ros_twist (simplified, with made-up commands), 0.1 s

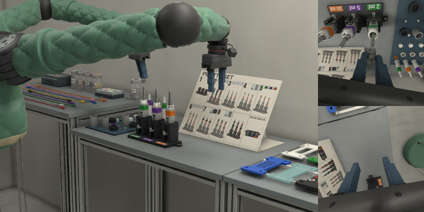R 726 -465 274, 0 0 -100, -100 -7 0, 46. L 749 -27 267, 24 -5 -97, 21 98 0, 16. Camera -619 -1731 591, 64 74 -20, 76 -65 0

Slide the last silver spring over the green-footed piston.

right_twist: {linear: {x: 0.000, y: 0.000, z: 0.000}, angular: {x: 0.00, y: 0.00, z: 0.00}}
right_gripper: {position: 0.046}
left_twist: {linear: {x: 0.004, y: 0.000, z: -0.027}, angular: {x: 0.00, y: 0.00, z: 0.00}}
left_gripper: {position: 0.000}
